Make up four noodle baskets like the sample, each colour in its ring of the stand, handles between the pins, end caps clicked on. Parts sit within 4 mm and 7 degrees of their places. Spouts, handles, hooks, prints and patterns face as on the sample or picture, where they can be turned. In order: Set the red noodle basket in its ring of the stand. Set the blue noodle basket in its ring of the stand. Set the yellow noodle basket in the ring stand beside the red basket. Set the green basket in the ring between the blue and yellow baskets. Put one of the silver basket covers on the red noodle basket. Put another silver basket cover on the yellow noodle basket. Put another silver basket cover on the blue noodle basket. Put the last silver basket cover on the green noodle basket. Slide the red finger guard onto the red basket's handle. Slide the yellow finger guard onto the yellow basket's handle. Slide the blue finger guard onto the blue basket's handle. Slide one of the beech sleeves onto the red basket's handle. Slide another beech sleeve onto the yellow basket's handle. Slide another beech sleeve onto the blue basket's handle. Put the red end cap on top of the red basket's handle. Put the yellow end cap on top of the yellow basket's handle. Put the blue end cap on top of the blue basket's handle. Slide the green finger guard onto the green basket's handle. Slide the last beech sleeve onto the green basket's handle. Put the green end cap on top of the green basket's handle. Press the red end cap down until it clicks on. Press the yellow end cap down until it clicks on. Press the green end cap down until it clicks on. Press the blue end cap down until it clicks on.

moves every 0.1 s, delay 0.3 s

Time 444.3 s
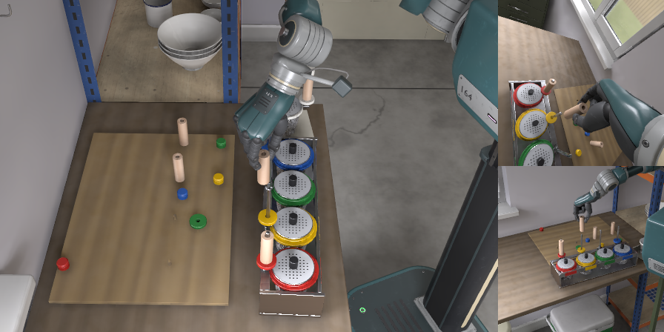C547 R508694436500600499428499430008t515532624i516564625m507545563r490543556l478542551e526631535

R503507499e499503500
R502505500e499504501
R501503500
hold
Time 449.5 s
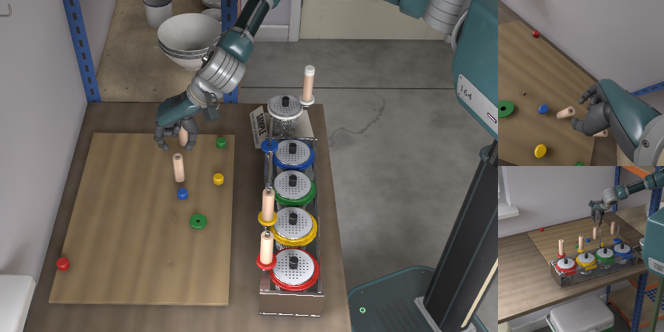C547 R462732483500600500400500500020t515522624i516572625m506543574r490540566l479539560e529651548

R501521497e495506491
R501517499e497506495
R501510499e498506497
R501504500
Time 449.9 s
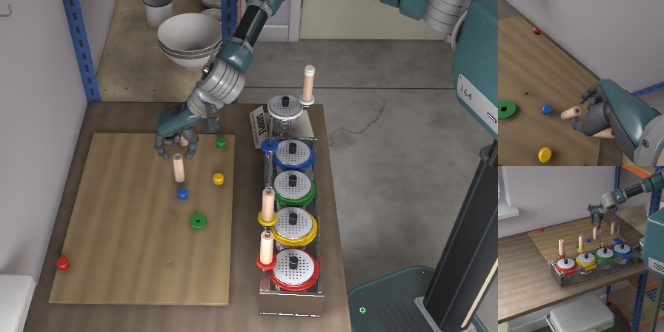C547 R462740482500600501400500500020t515522624i516572625m506543574r490540566l479539560e527654545

hold
hold
hold
hold
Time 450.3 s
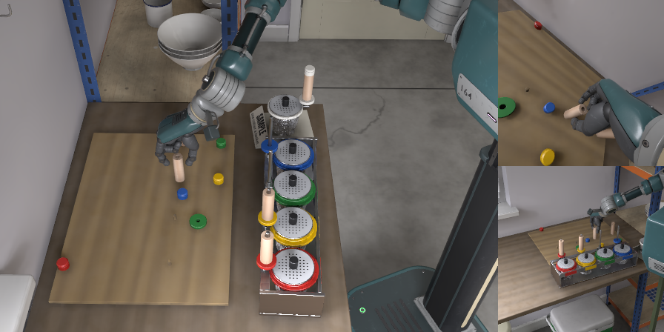C547 R462743482499600500400499500020t515522624i516572625m506543574r490540566l479539560e526655545

Rt500504500i499495500
Rt500510500i500490500
Rt500511500i500489500
Rt500502500i500499499
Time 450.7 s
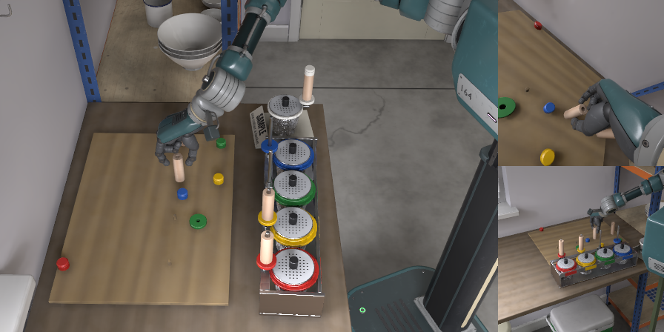C547 R462743482499600500400499500019t515523624i515571625m506543574r490540566l479539560e526655545

Rt500503499i500495498m500500499r500500499l500500499
Rt501507497i501491497m500500497r500500497l501500497
Rt501510497i501490497
Rm500500497r500500497l501501497
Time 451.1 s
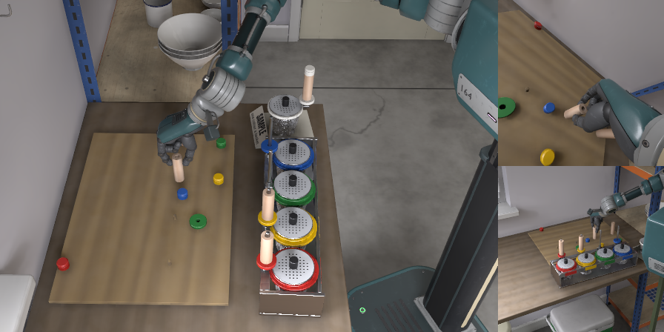C547 R462743482499600500400499500009t515530624i515564625m506543574r490540566l478539559e526655545

R502499499m500500497r500500497l501501497
Ri501492498m500500497r500500497
Rm500500497r500500497l500500498
hold
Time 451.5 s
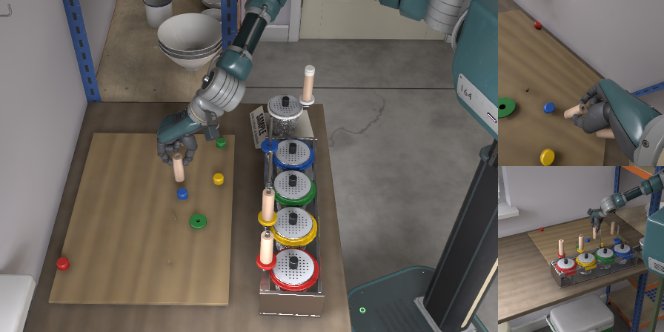C547 R462743482499600500400499500007t515530624i515562624m506544570r490540562l479540555e526655545

Ri502491498m500500497r500501497l500500498
R501498499
R501489500m500500497l500501498
R502478500t501510498i501490497m500500497r499501499
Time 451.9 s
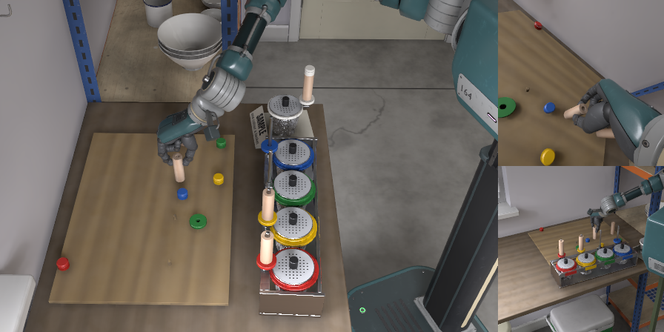C547 R462743482499600500400499500007t515531624i516562625m506544567r491540559l479540553e526655545

R506465500500501500500
R510457500500502500500e507483511
R517451501500504500500m500501499r500501499l500501500e509479512
R524449502500506500500
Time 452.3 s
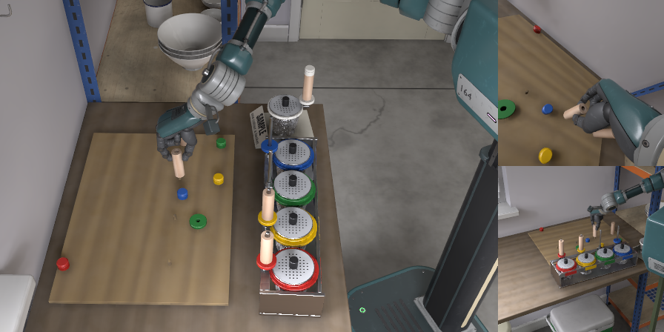C547 R462735482499600500400499501007t515531624i516562625m506544563r490541557l479541551e528653547

R530451503501508500500
R534452503501509499500
R539457503500511499500
R543460504500512499500e511486512
